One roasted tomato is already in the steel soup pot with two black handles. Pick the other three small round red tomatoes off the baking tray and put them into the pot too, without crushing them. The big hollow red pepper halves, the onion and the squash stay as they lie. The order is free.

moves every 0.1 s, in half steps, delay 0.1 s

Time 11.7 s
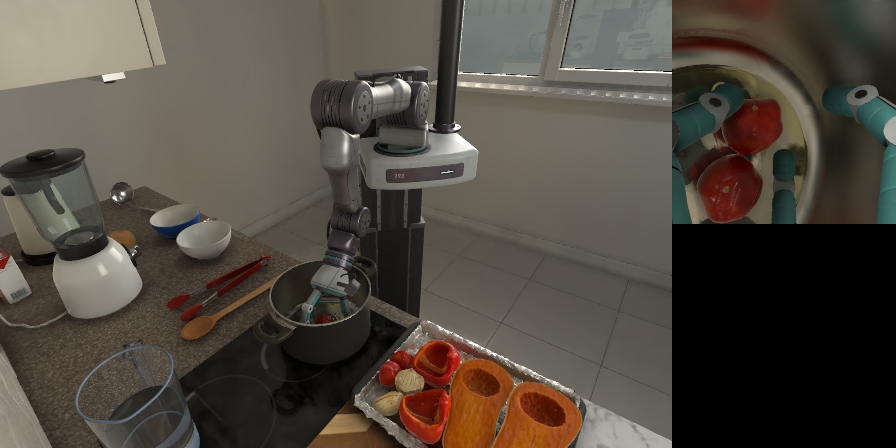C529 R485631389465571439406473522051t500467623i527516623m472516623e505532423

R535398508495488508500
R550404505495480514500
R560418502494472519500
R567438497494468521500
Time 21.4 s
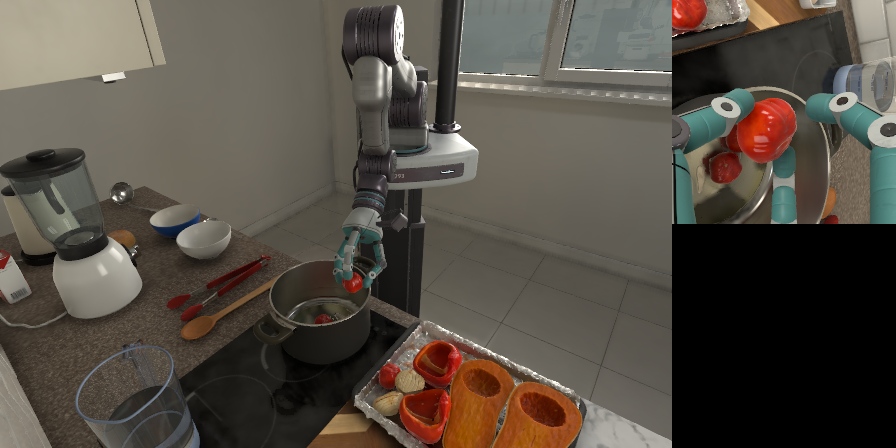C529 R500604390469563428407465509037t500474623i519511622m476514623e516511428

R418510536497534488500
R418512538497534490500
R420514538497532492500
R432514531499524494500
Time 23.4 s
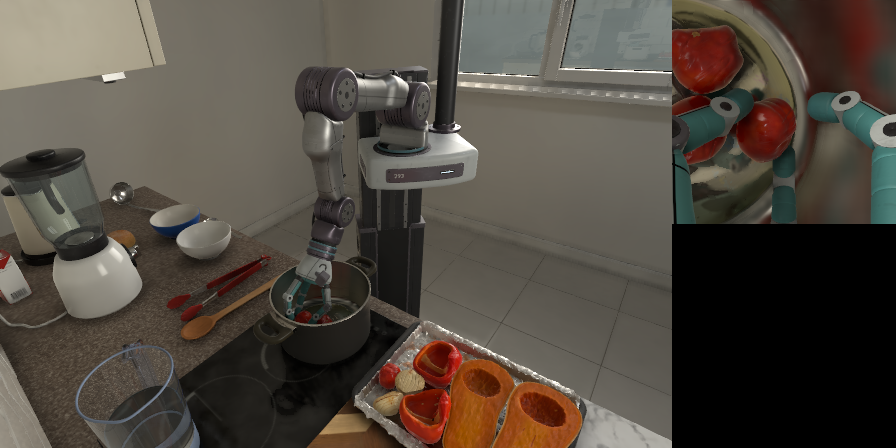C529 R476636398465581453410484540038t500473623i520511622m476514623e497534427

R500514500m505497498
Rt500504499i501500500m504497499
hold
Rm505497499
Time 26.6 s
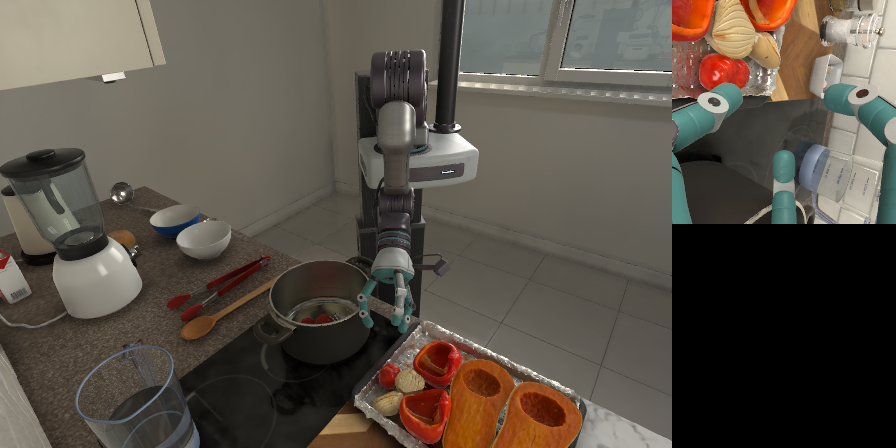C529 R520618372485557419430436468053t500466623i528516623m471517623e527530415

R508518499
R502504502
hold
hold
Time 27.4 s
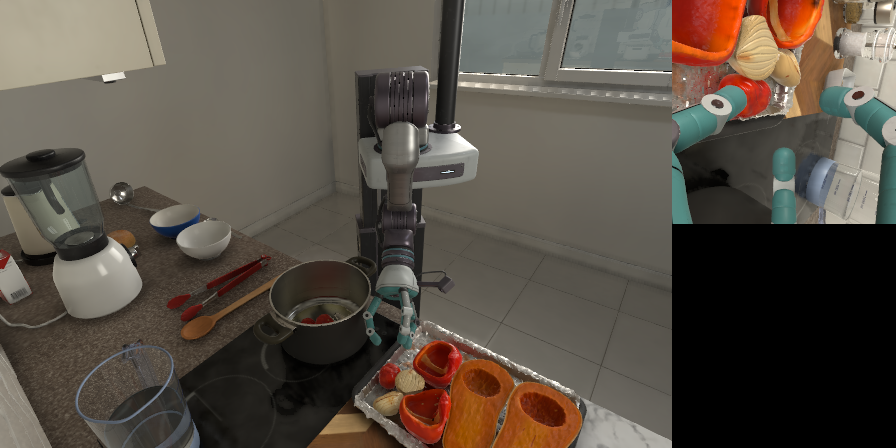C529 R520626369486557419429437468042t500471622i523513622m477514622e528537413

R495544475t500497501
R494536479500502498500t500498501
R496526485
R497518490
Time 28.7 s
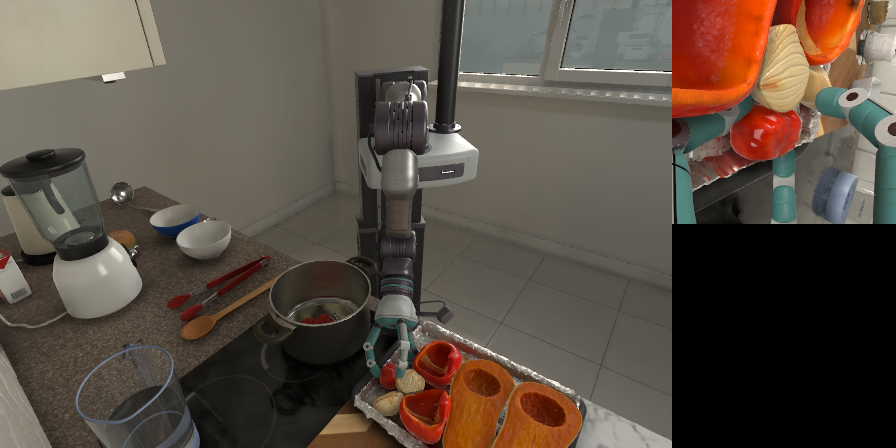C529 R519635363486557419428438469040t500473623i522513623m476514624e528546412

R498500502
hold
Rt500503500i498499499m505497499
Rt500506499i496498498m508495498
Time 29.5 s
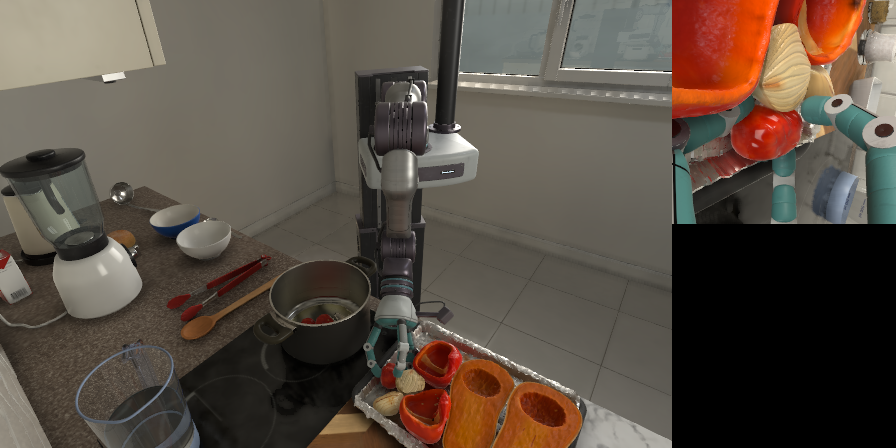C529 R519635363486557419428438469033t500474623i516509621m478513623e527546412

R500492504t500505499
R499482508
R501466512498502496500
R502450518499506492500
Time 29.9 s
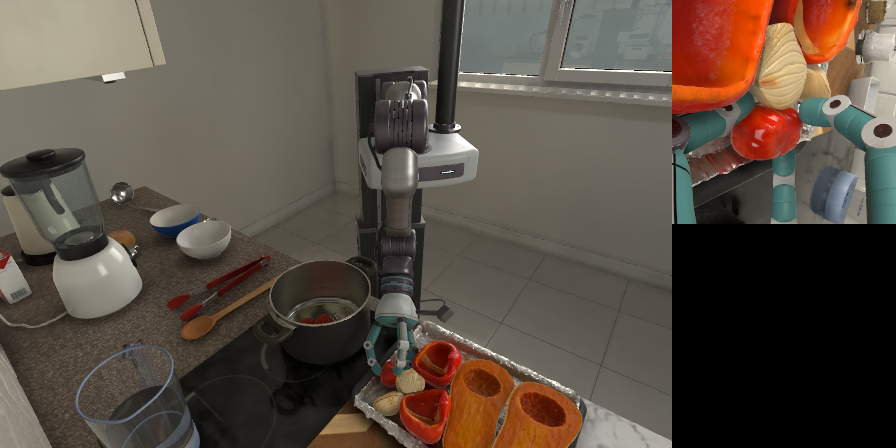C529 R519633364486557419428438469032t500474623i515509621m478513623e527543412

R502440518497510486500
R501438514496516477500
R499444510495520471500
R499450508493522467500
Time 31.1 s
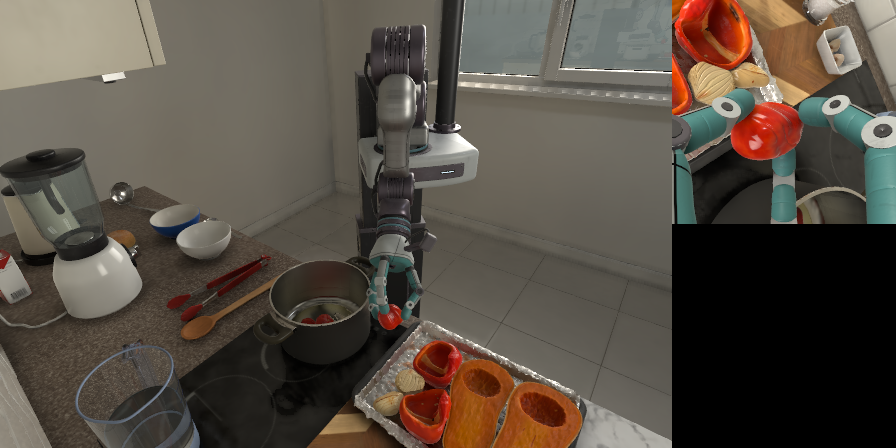C529 R517607372483557420401487511032t500474623i515508621m478513623e526517421

R473490529495528471500
R473494529495528473500
R473496531495528473500
R475496531495528473500
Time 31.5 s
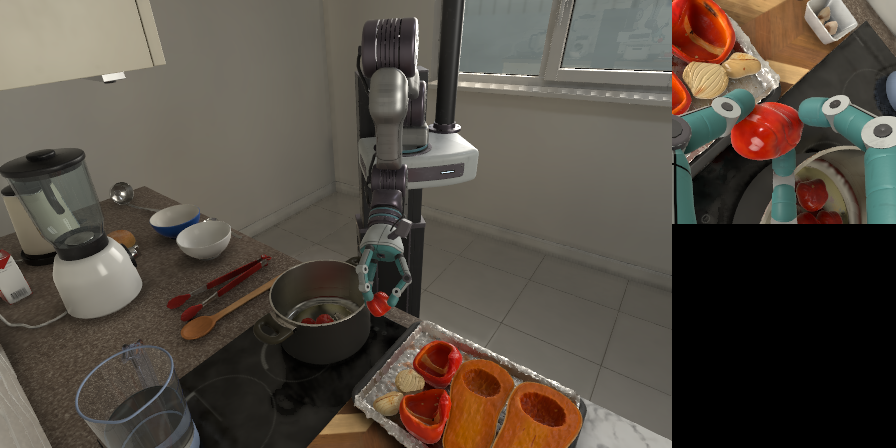C529 R512605377479558421405507530032t500474623i515508621m478513623e523516423

R475496530495528471500
R475498530495528473500
R473500529497528474500
R473500529497530474500
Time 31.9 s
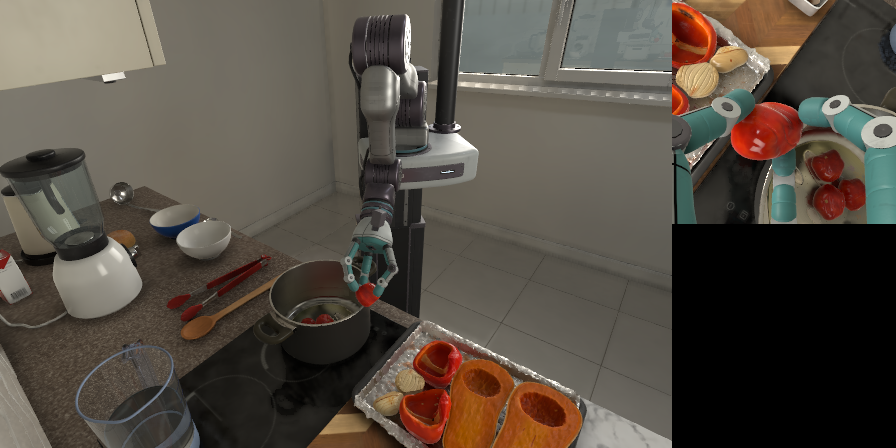C529 R507605383475559424416526548032t500474623i515508621m478513623e520514424

R473502531495530473500
R473502531495530475500
R472502533495530475500t500506498m505496498
R470502537496530477500m505496498
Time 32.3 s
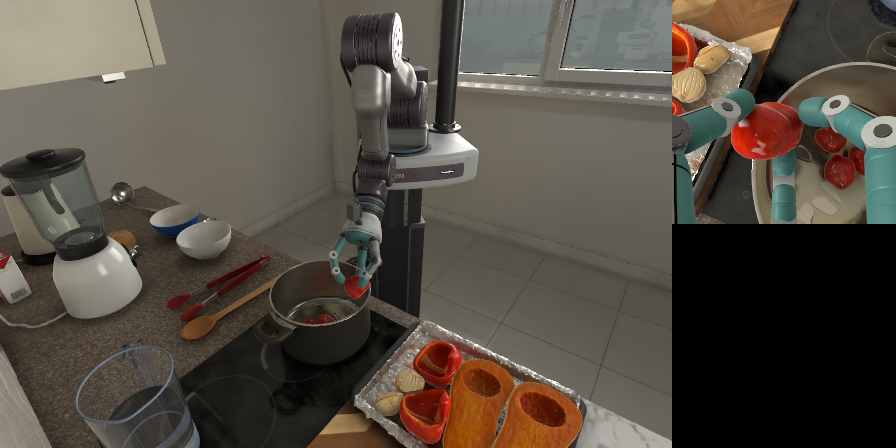C529 R503605388471562427431540561032t500474623i515508621m478513623e517514426

R468502537498526484500m505496498
R470504535499520490500t500505498m505495498
R477502526499514494500m506495498
R486502515m506495498
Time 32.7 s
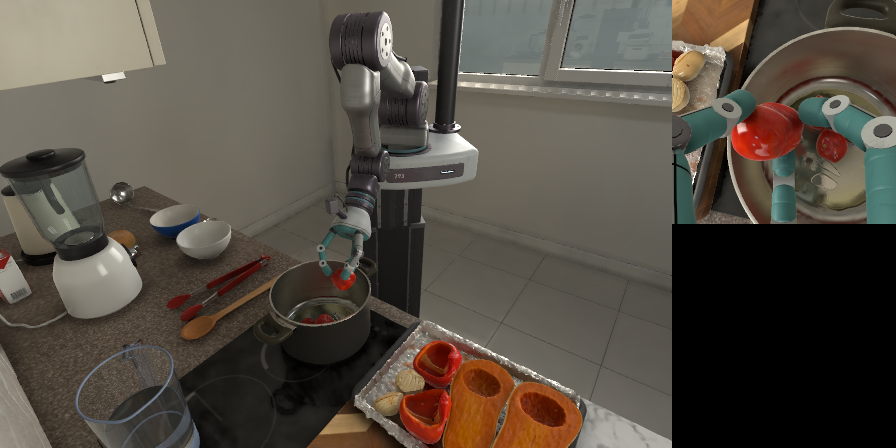C529 R496606396466564431450549571032t500475623i515508621m477513623e512513428

R495500506500502500500m506495498
Rm505495498
Rm505495498
R498502500502500500500m505495498
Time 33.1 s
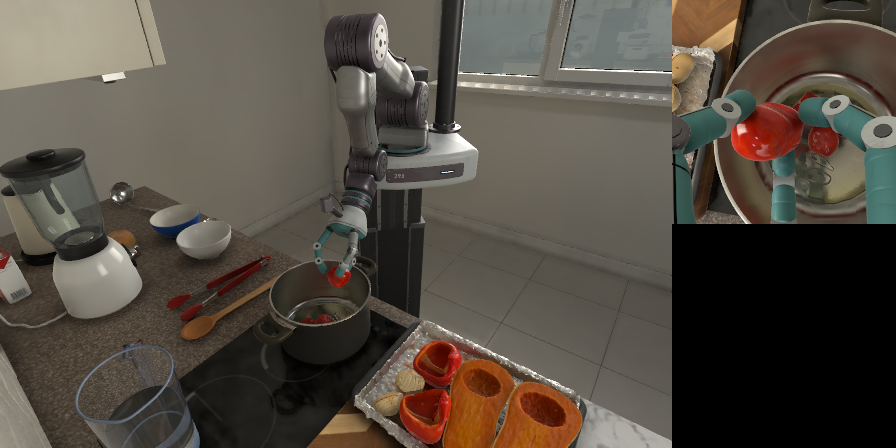C529 R495606397465564432451550572032t500475623i515508621m477513623e511514429

R498514500508498499500m506495498
R498528498517496496500m506495498
R498548498527494493500m506495498
R498564496533494489500m506495498
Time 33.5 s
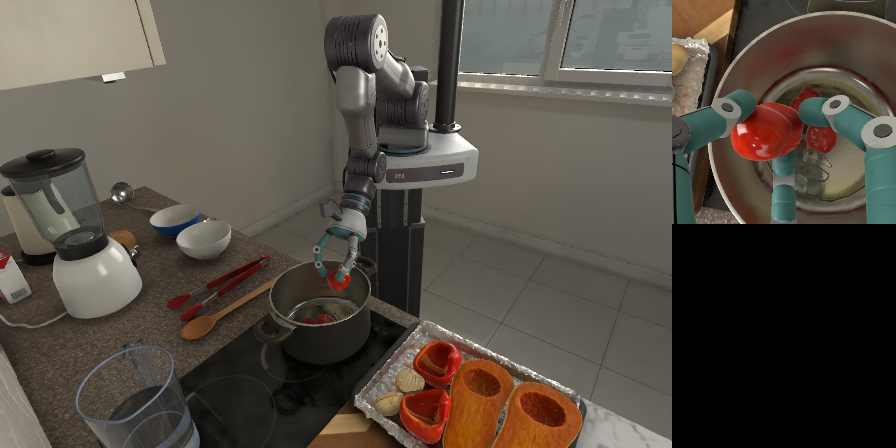C529 R495610397467570436451545575032t500475623i515508621m477513623e511514428

R497580494535494488500m505495498
R497586492536494486500m505495498
R497584494532494487500m505495498
R497572494525496489500m506495498
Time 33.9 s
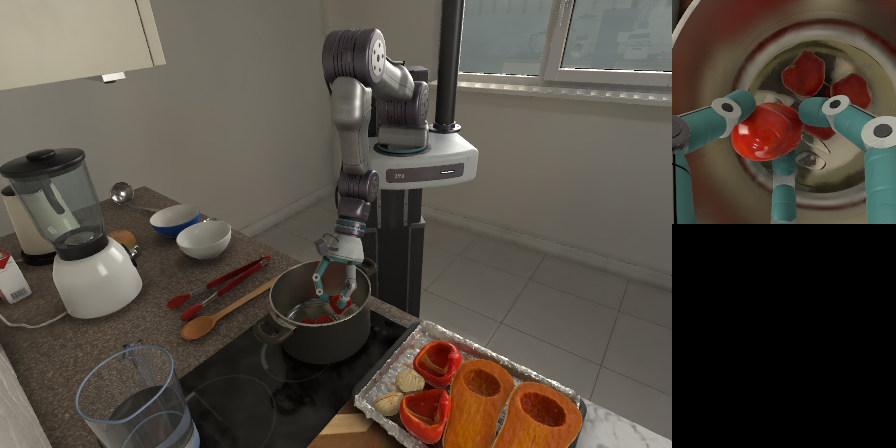C529 R495627396477586454450530582032t500475623i515508621m477513623e509523424

R496554496517498492500m506495498
R498534498511500495500m505495498
R500516502m505495498
R500504502m505495498
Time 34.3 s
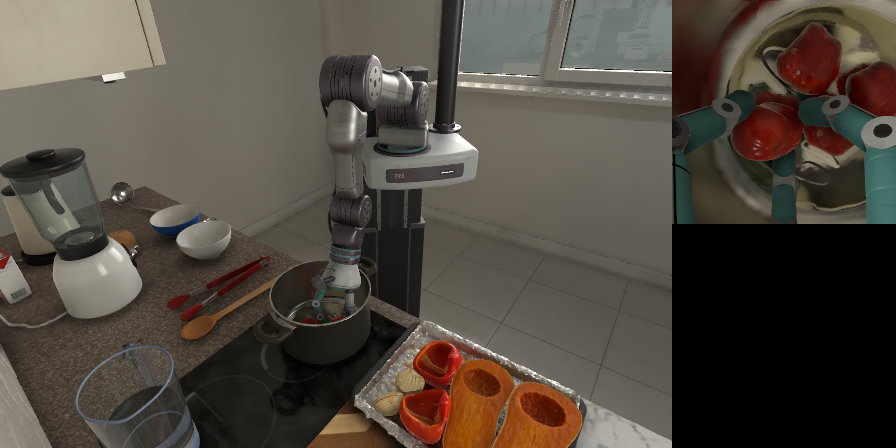C529 R494637395482591464451523584032t500474623i515508621m477513623e508529422

R500500502m506495498
Rm506495498
Rm505495498
Rt500502499m503498499
Rt500501500m501500500
Rt500498500i502501500m498501500
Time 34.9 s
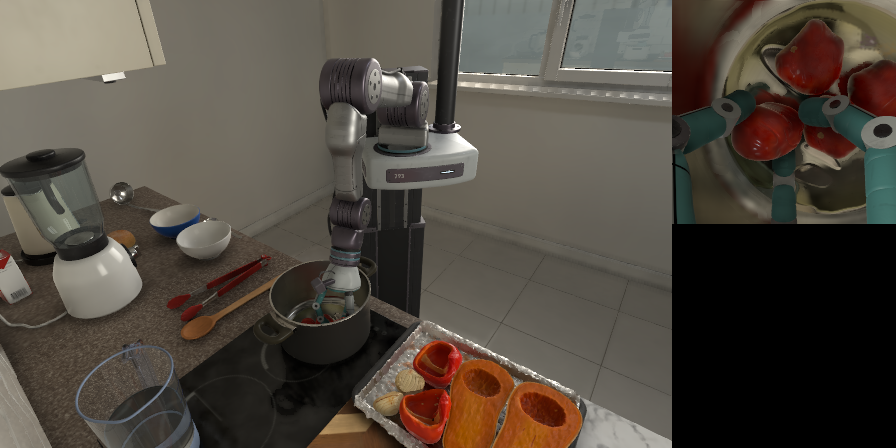C529 R494637395482591464451523584032t500474623i515508621m477513623e508529422

Rt500496500i504502500m496502500
Rt500489500i513508501m491505500
Rt500487500i516509502m489506500
Rt500491500i514508502m492505500
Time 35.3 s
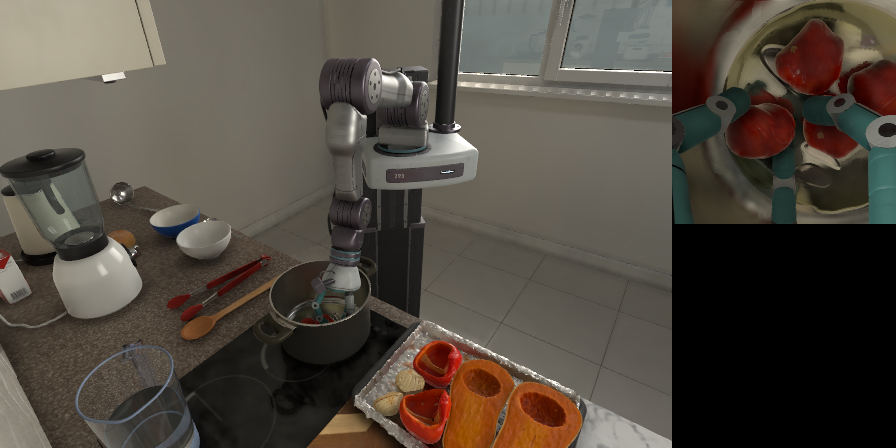C529 R494637395482591464451523584046t500467623i521512621m472516623e508529422

Ri509505501
Ri505503500
hold
Ri502501500
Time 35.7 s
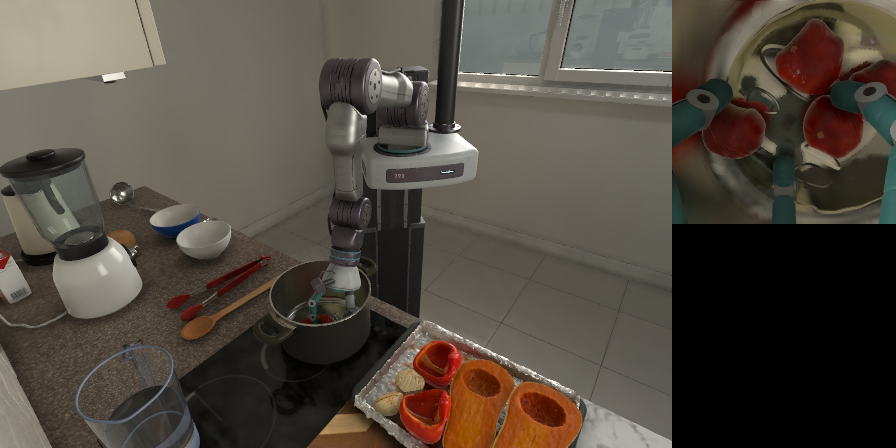C529 R494637395482591464451523584064t500461623i533519623m466520623e508529422

hold
R500492502
R500478502
R502456504
R501436506498500502500
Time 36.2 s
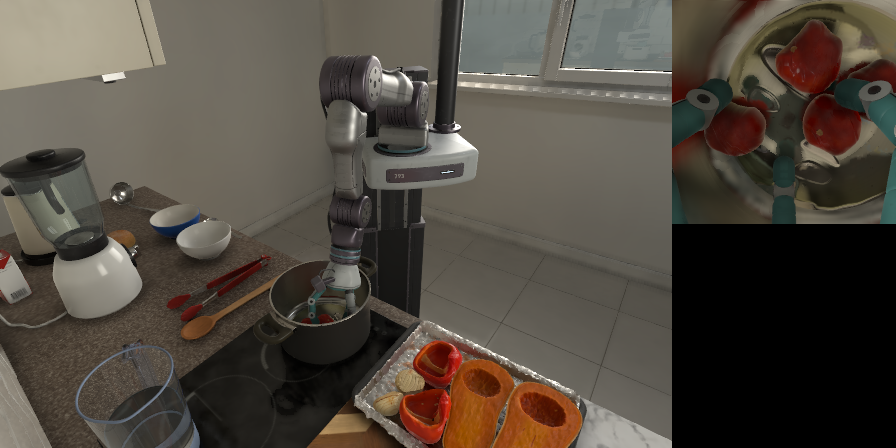C529 R495635395482591464451523584065t500461623i534519623m466520623e509525423

R501416506494500503500
R502402504489500505500
R500396500483500508500
R496398496477500512500
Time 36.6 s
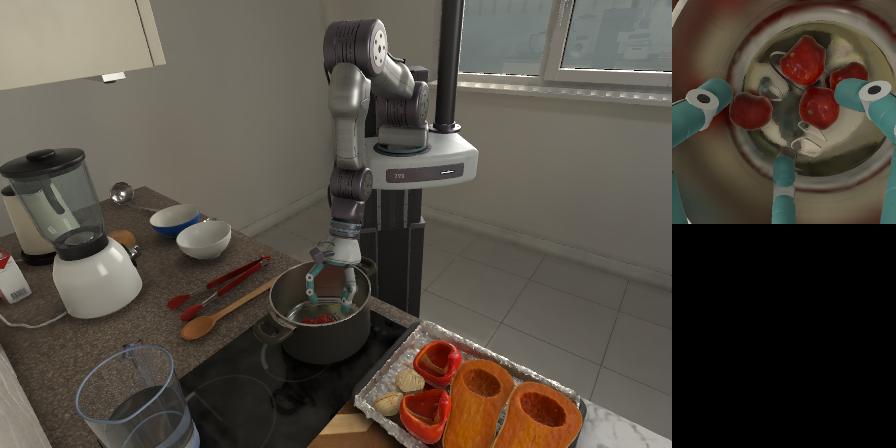C529 R495617396479589459450526583065t500461623i534519623m466520623e513509431

R495406493470500515500
R493420491468500517500
R493436489468500517500
R491450487470500515500
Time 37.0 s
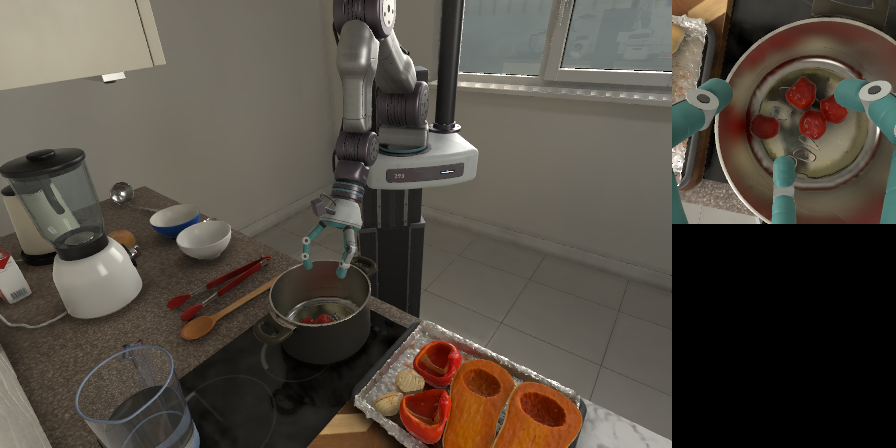C529 R494599394471576442447537576065t500461623i534519623m466520623e516500438

R493464487474500513500
R495476491479500510500
R496486496487500507500
hold
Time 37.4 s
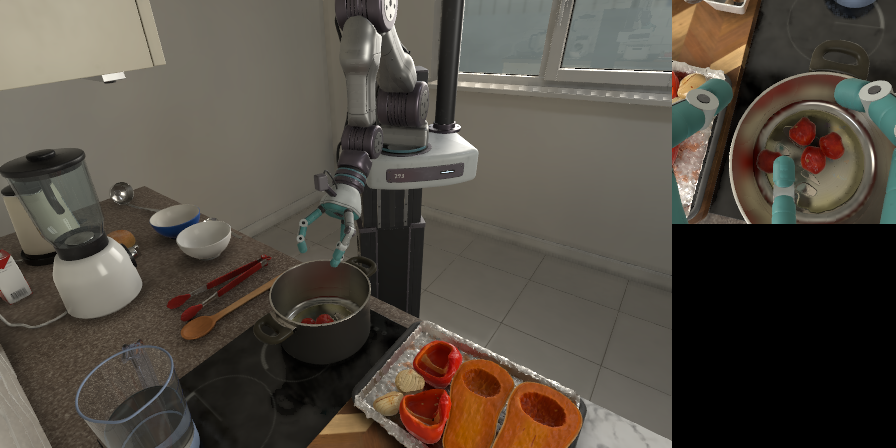C529 R493592392465563431444545569065t500461623i534519623m466520623e516500438

R498498500
hold
hold
hold
hold
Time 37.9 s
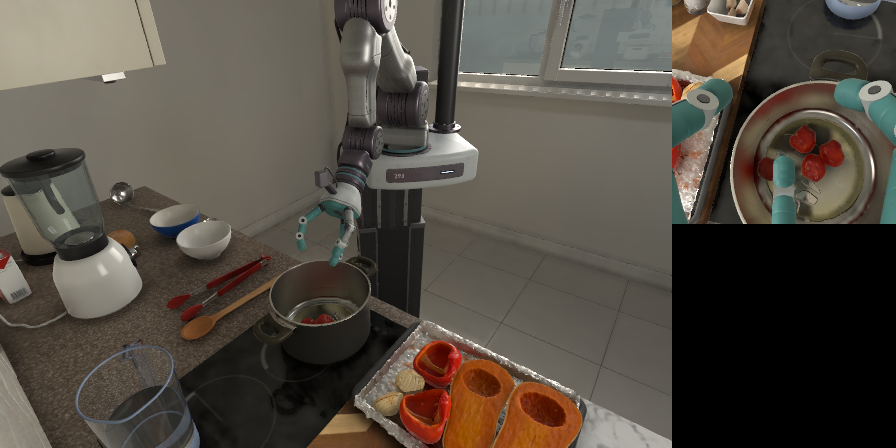C529 R493591391464562430443545569065t500461623i534519623m466520623e516500438

R500502500
hold
hold
R498500500
hold
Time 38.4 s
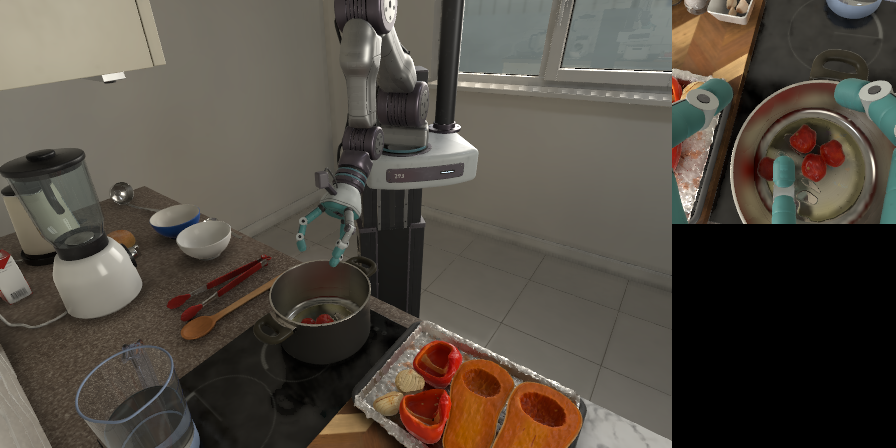C529 R493592391464562430443545569065t500461623i534519623m466520623e516500438

hold
R509484495500496500500t500488500i511506500m490506500
R519468490500494500500t500482500i517510500m484509500
R530450487500490500500t500483500i515509500
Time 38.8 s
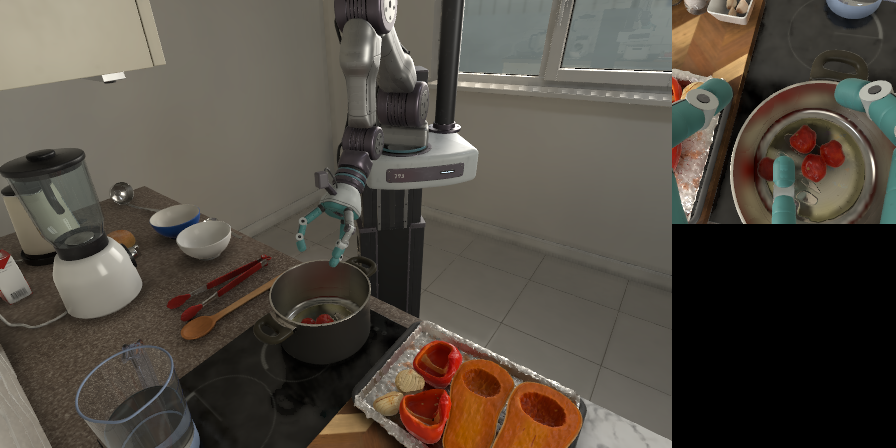C529 R493591391465562430443545568068t500459623i535520623m465520624e517499438

R536444486500490500500
R532448487498490500500
R523462490498492500500
R513478493
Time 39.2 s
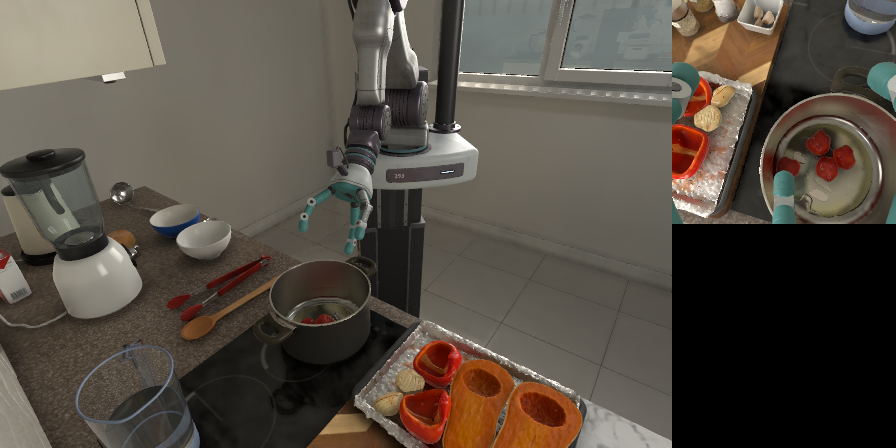C529 R500580388470561427438545564101t500442623i550529623m450529623e524491447

hold
hold
hold
hold
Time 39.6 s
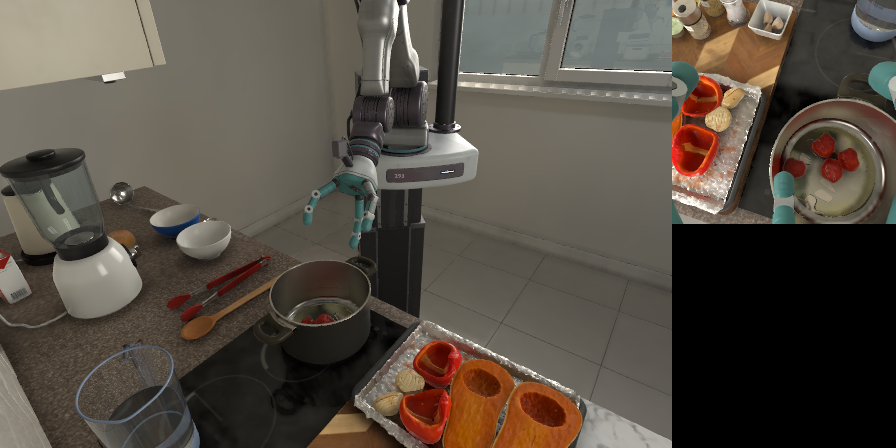C529 R501578387471561427437545563102t500442623i550529623m450529623e525490448

hold
hold
hold
hold
hold
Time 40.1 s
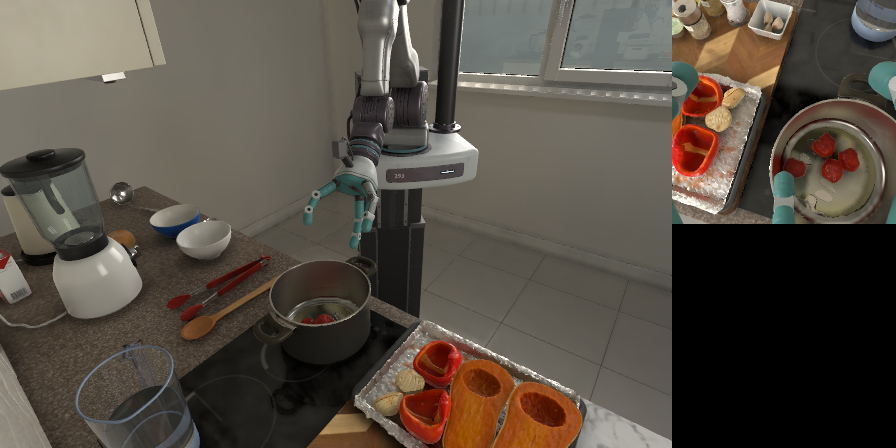C529 R501578387471561427437545563102t500442623i550529623m450529623e525490448

hold
hold
hold
hold
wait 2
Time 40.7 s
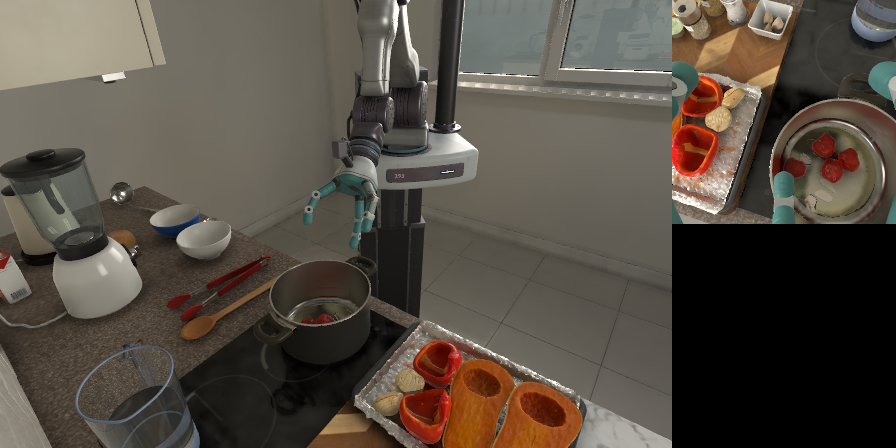C529 R501578387471561427437545563102t500442623i550529623m450529623e525490448

done
